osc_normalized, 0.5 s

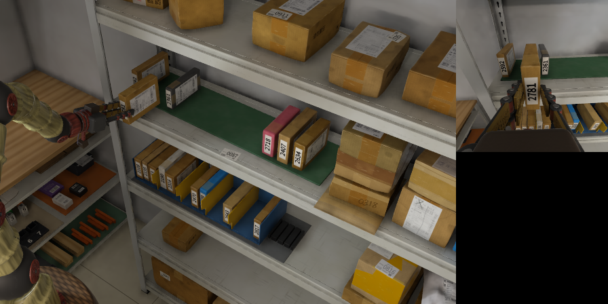R 667 266 460, 94 0 -34, 0 -100 0, 32. Base. Camera -233 -797 1483, 61 43 -67, 58 -81 0

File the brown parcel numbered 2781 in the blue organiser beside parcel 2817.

[-0.595, -0.189, -0.141, 0.000, 0.003, 0.030, 1.00, 0.000, 0.000, 0.000]
